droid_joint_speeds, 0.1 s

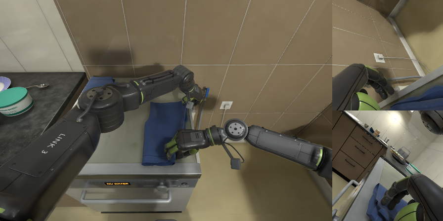R joints 52 51 -75 112 117 -37 -64, 358 -33 33, -1 47 -88, -4 88 47, 27, tips 15 26 124, 24 68 125, 6 68 125, -10 40 66, -21 39 60. L joints 83 -9 -96 40 84 -49 -34, 631 -110 35, 33 26 -90, -23 95 19, 28, tips 15 -25 124, 24 -68 125, 6 -68 125, -10 -40 66, -21 -39 59. Torso joints 411. Base. Head 0 46. Camera 104 -2 531, 69 0 -72, 0 -100 0

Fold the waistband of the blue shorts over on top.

[0.02, 0.03, 0.02, 0.03, 0.01, -0.02, 0.03, 0.72, 0.000, 0.000, 0.000, 0.000, 0.000, 0.000, 0.000, 0.000, 0.000, 0.000, 0.000, 0.000, 0.000, 0.000, 0.000, 0.03, -0.01, 0.02, 0.00, 0.00, -0.03, 0.01, 0.71, 0.000, 0.000, 0.000, 0.000, 0.000, 0.000, 0.000, 0.000, 0.000, 0.000, 0.000, 0.000, 0.000, 0.000, 0.000, 0.000, 0.000, 0.000, 0.00, 0.00, 0.00]
